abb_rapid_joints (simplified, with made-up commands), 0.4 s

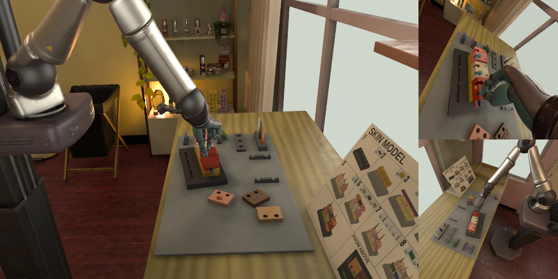R joints 26 53 29 109 51 21 -128, 488 109 132, 3 5 -100, 33 94 5, 2, tips 15 39 124, 24 54 125, 6 57 125, -10 43 56, -22 42 51. Torso joints 857. Base. Camera 516 -834 615, -1 90 -43, 100 -1 -4
MoveAbsJ [25.9,53.0,29.1,108.7,51.3,21.2,-128.2], v10, fine, tool0;
g_MoveTo 1.5;
Set_thumb [15.2,38.8,123.9];
Set_index [24.3,53.8,125.3];
Set_middle [5.8,56.9,125.0];
Set_ring [-10.0,42.7,56.1];
Set_little [-21.8,41.8,51.2];
Set_torso [856.6];
Set_base [0.0,0.0,0.0];

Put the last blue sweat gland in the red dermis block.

MoveAbsJ [26.4,55.5,29.7,108.1,51.6,19.9,-130.0], v30, fine, tool0;
g_MoveTo 0.0;
Set_thumb [15.2,50.8,119.9];
Set_index [22.6,48.0,123.1];
Set_middle [5.6,50.1,122.0];
Set_ring [-10.1,43.0,55.8];
Set_little [-21.4,41.8,51.2];
Set_base [-0.1,0.0,0.0];
